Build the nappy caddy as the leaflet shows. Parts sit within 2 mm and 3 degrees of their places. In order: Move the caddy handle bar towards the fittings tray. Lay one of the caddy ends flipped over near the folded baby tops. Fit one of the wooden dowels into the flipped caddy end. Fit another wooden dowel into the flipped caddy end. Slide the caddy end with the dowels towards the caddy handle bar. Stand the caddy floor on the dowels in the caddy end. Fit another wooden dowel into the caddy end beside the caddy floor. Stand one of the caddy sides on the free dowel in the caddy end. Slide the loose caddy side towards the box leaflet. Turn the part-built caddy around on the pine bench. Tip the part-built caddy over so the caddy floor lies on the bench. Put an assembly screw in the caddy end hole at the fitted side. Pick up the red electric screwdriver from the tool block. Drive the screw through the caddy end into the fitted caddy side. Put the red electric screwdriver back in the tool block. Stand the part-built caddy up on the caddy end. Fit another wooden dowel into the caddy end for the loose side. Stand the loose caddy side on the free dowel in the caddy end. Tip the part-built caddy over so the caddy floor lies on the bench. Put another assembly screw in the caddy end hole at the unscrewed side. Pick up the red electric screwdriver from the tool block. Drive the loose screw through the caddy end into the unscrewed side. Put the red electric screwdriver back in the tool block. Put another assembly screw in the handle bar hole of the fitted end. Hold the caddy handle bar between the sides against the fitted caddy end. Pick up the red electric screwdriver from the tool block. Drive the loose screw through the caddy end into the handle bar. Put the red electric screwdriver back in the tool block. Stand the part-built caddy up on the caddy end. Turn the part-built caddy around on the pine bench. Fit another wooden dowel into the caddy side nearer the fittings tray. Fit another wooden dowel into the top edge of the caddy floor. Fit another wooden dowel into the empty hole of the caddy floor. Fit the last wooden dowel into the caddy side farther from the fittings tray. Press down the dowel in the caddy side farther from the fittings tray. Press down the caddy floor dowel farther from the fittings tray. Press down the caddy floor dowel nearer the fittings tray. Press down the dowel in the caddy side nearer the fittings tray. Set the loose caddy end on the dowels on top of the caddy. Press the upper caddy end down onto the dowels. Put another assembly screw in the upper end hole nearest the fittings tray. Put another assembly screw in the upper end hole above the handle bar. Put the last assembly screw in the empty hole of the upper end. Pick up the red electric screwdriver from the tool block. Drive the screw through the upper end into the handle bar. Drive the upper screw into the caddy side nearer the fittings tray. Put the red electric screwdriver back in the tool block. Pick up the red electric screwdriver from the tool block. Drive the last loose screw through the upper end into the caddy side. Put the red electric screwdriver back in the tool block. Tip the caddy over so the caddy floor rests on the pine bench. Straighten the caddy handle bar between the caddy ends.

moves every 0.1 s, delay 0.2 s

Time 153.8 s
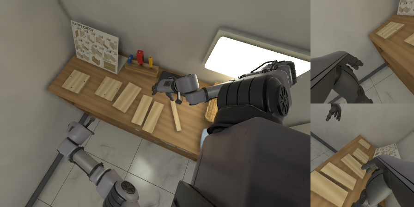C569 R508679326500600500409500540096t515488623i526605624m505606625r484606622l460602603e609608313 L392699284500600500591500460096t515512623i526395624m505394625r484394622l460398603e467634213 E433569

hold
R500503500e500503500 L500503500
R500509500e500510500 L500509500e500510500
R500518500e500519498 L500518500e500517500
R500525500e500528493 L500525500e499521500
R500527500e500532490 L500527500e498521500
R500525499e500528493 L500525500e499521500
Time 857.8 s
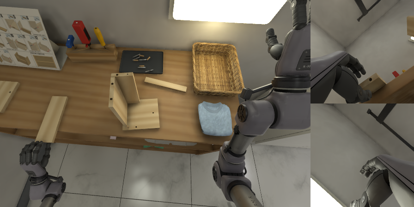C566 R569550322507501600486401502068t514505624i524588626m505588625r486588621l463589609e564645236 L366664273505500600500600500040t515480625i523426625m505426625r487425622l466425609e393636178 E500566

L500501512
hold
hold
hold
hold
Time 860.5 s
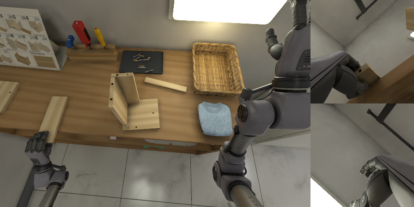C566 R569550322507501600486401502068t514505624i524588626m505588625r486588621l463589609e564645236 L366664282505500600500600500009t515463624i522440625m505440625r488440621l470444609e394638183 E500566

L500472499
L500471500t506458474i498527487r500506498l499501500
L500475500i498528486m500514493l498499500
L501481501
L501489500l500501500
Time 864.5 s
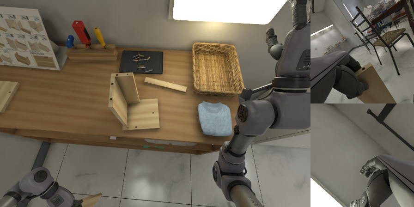C566 R569550322507501600486401502068t514505624i524588626m505588625r486588621l463589609e564645236 L400696200511597478435524572009t515463623i522439626m505440625r488441621l470445608e366604175 E500566

L498509495505504504500
L499503499
hold
hold
L500499500
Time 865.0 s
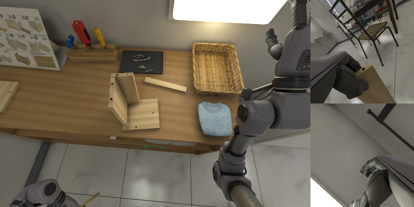C566 R569550322507501600486401502068t514505624i524588626m505588625r486588621l463589609e564645236 L399703196501599488441510580009t515463623i522439626m505440625r488441621l470445608e367604172 E500566

R500498500 L500498500
R500495500e500496500 L500495500e500496500
R500492500e500491499 L500491500e501492500
R500489500e500488498 L500487500e501489500
R500486500e500485499 L500485500e500486500
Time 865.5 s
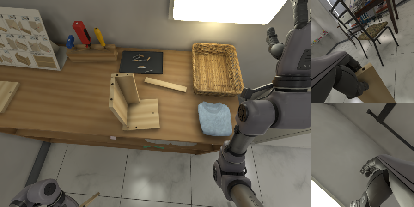C566 R569550322507501600486401502068t514505624i524588626m505588625r486588621l463589609e564645236 L399703196501599488441510580009t515463623i522439626m505440625r488441621l470445608e367604172 E500566

R500482500e500482500 L500481500e500482500
R500479500e500479501 L500478500e500479500
R500476500e500477502 L500475500e498475501
R500473500e500475505 L499473500e496472503
R500473500e500476505 L499473500e496472503
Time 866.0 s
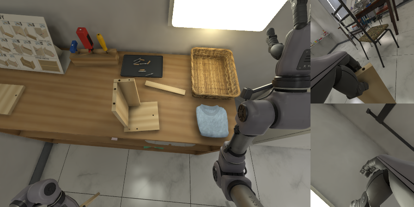C566 R569550322507501600486401502068t514505624i524588626m505588625r486588621l463589609e564645237 L399702196501599488441511580009t515463623i522439626m505440625r488441621l470445608e367604172 E500566

R500474500e500476503 L500474500499500500500e497474502
R500477500e499478501 L500476500e499477501
R500479500e499479500 L500478500e500479500
R500479500e499479499 L500478500e500478500
R499480500e500479498 L500479500e501479499
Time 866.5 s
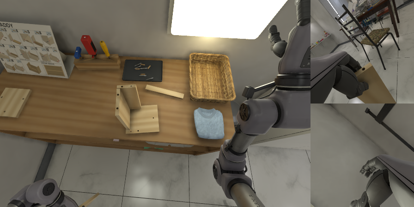C566 R569548322507501600486401502068t514505624i524588626m505588625r486588621l463589609e564644238 L399701196501599487441511580009t515463623i522439626m505440625r488441621l470445608e365602173 E500566

R500479500e500479499 L500479500e500479499
R500477500e500478501 L500478500e499477500
R500478500e500478500 L500478500e499477500
R500479500e500479499 L500479500e500478500
R500480500e500479499 L500479500e500479500
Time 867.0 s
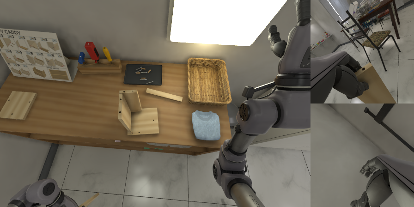C566 R569548322507501600486401502068t514505624i524588626m505588625r486588621l463589609e564644238 L399701196501599487441511580009t515463623i522439626m505440625r488441621l470445608e366602173 E500566

R500480500e500480499 L500479500t506460477i498529485m500514493e500479500
R500480500e499479499 L500479500e500478500
R500479500e500479499 L500479500e500478500
R500479500e500479499 L500479500e500479500
R500477500e500478501 L500477500e498476501
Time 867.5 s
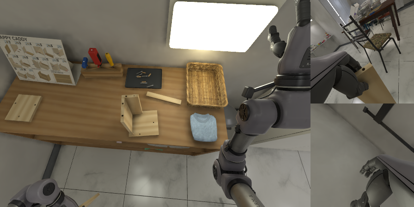C566 R569549322507501600486401502068t514505624i524588626m505588625r486588621l463589609e564644238 L399701196501599487441511580009t515463624i522440625m505440625r488441621l470445608e366602173 E500566

R500479500e499479499 L500478500e500478500
R500479500e499479500 L500478500e499477500
R500479500e500479500 L500478500e499477501
R500478500e500478501 L499478501e499477501
R500480500e500479499 L500479500e500479500
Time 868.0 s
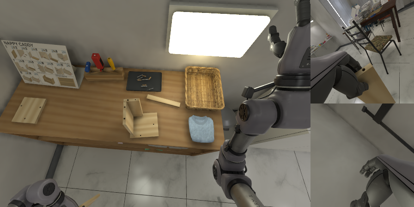C566 R569548322507501600486401502068t514505624i524588626m505588625r485588621l463589609e564644238 L399701196501599487441511580009t515464624i522440625m505441625r488441621l470445608e366602173 E500566

R500479500e500479499 L500479499e501479499
R500478500e500478500 L500478500e500477500
R500479500e499479500 L500479501e500478500
R500480500e499480499 L500479501e500479500
R500479500e499479500 L500478500e500478500
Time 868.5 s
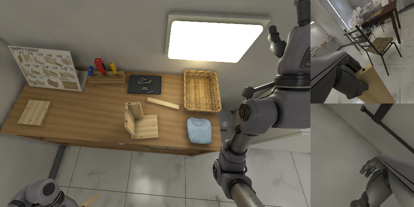C566 R569549322507501600486401502068t514505624i524588626m505588625r485588621l463589609e564644238 L399701196501599487441511580009t515464624i522440625m505441625r488441621l470445608e366602173 E500566

R500478500e500478500 L500478500e499477500
R500478500e500478501 L500478500e499477500
R500479500e500479500 L500478500e499477500
R500480500e500479499 L500479500e500479500
R500479500e500478499 L500478500e500478500
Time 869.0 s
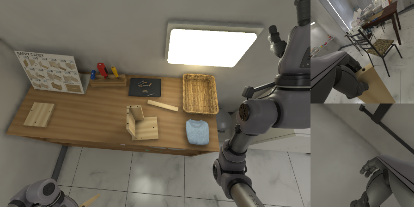C566 R569549322507501600486401502068t514505624i524588626m505588625r486588621l463589609e564644238 L399701196501599487441511580009t515464624i522440625m505441625r488441621l470445608e366602173 E500566

R500479500e500479499 L500479500e500479499
R500478500e499478500 L500478500e500477500
R500478500e499478501 L500478500e499477500
R500479500e500479500 L500479500e500478500
R500479500e500479499 L500479500e500479500
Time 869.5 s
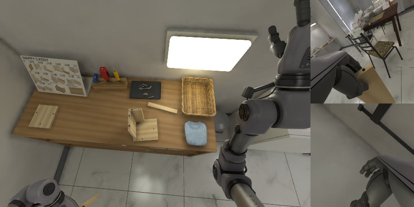C566 R569549322507501600486401502068t514505624i524588626m505588625r486588621l463589609e564644238 L399701196501599487441511580009t515464624i522440625m505441625r488441621l470445608e366602173 E500566

R500481500e500480497 L500481500e502481499
R500485500e499482494 L500484500e504485497
R500488500e499485495 L500487500e503487498
R500492500e499490497 L500491500e502491499
R500495500e500495500 L500494500e500494500
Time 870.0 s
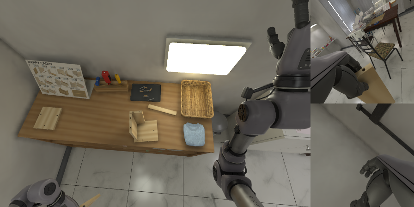C566 R569550322507501600486401502068t514505624i524588626m505588625r486588621l463589609e564645236 L399703196501599487441511580009t515464624i522440625m505441625r488441621l470445608e367605172 E500566

hold
hold
hold
R500498500 L500498500
R500492500e500493501 L500492500e499491501
R500485500e500486500 L500485500e499484500
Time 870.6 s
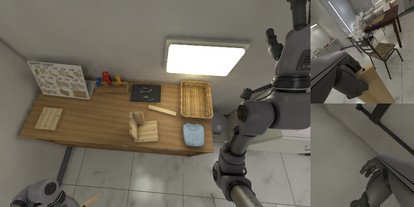C566 R569550322507501600486401502068t514505624i524588626m505588625r485588621l463589609e564645236 L399703196501599487441511580009t515464624i522440625m505441625r488441621l470445608e367605172 E500566

R500482500e500482499 L499482500e500481500
R500487500e499486499 L500486500e500485500
R500494500e499493499 L500493500e500493500
hold
hold
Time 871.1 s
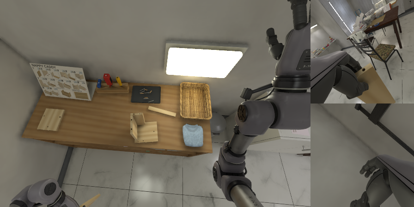C566 R569551322507501600486401502068t514505624i524588626m505588625r485588621l463589609e564645236 L399703196501599487441511580009t515464624i522440625m505441625r488441621l470445608e367605172 E500566

hold
B501498496
B505494486
B510488473
Lt508459477i498529485r500505498 B514482459
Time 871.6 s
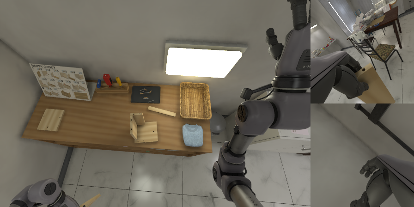C566 R569551322507501600486401502068t514505624i524588626m505588625r486588621l463589609e564645236 L398703196501599487441511580009t515464624i522440625m505441625r488441621l470445608e367604172 E500566

B518477446
B521473435
B524470428
B525467424
L500499500 B526465420
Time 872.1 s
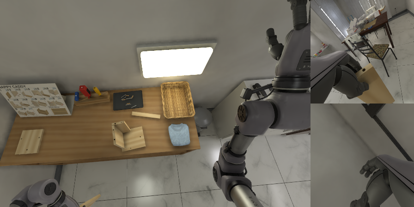C566 R569550322507501600486401502068t514505624i524588626m505588625r486588621l463589609e564645236 L399703196501599487441511580009t515464624i522440625m505441625r488442621l470445608e367605172 E500566

B525466422
B524468425
B522472433
B519475440
B516480451
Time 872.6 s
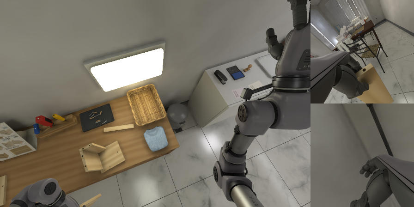C566 R569550322507501600486401502068t514505624i524588626m505588625r485588621l463589609e565645236 L399703196501599487441511580009t516464624i522440625m505441625r488442621l470445608e367605172 E500566

B512485465
B508491478
hold
Lt507459476r500503499
hold
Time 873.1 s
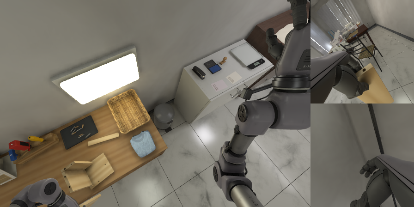C566 R569550322507501600486401502068t514505624i524588626m505588625r486588621l463589609e564645236 L399703196501599487441511580009t515464624i522440625m505441625r488442621l470445608e367605172 E500566

hold
hold
hold
L500500513
L499500526
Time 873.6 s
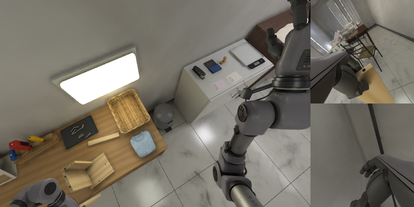C566 R569550322507501600486401502068t514505624i524588626m505588625r486588621l463589609e564645236 L399703196501599487441511580009t515464624i522440625m505441625r488442621l470445608e367604172 E500566

L499500535
L499499534
L500499528
L500499521
L500499511
